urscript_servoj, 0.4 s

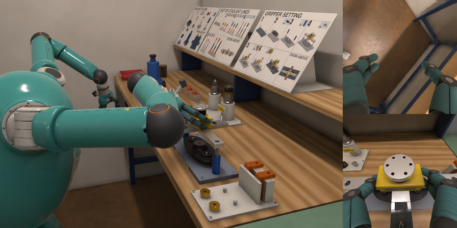R joints 105 63 -65 132 -135 95 -1, 546 -119 1048, 82 -1 -57, 0 -100 1, 84, tips 0 -51 145, 12 50 147, -12 50 147. L joints 83 125 -91 131 -111 56 77, 325 532 856, 18 30 -94, 74 58 33, 94, tips 0 56 146, 12 -54 147, -12 -55 147. Torso joints 421. Base. Camera 178 -997 1417, 28 89 -35, 95 -30 -1
servoj([1.8246, 1.0929, -1.1291, 2.2990, -2.3622, 1.6495, -0.0135]) # right
rq_move(85) # right
set_thumb([0.000, -0.051, 0.145]) # right
set_index([0.012, 0.050, 0.147]) # right
set_middle([-0.012, 0.050, 0.147]) # right
servoj([1.4404, 2.1817, -1.5834, 2.2860, -1.9313, 0.9779, 1.3484]) # left
rq_move(65) # left
set_thumb([0.000, 0.056, 0.146]) # left
set_index([0.012, -0.054, 0.147]) # left
set_middle([-0.012, -0.055, 0.147]) # left
set_torso([0.421])
set_base([0.000, 0.000, 0.0000])

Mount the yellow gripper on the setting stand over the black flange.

servoj([1.7884, 1.0856, -1.1515, 2.3147, -2.4193, 1.6442, 0.0095]) # right
rq_move(115) # right
set_thumb([0.000, -0.022, 0.142]) # right
set_index([0.012, 0.027, 0.145]) # right
set_middle([-0.012, 0.027, 0.145]) # right
servoj([1.4390, 2.1825, -1.5856, 2.2869, -1.9336, 0.9754, 1.3494]) # left
set_thumb([0.000, 0.057, 0.146]) # left
set_base([0.000, 0.000, -0.0001])
